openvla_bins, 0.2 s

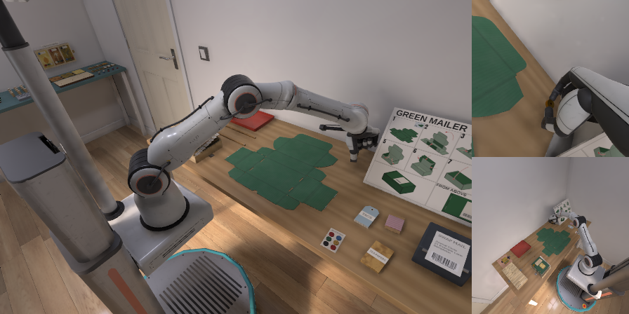R 512 0 1101, 24 82 52, 52 -56 64, 8, tips 24 45 155, 25 86 157, 9 64 90, -14 60 80, -31 59 73. Base. Camera 749, -10 -79 -60

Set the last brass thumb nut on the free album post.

116 121 126 128 128 128 0 128 128 128 128 128 128 128 128 128 128 128 128 128 128 128 128 128 128
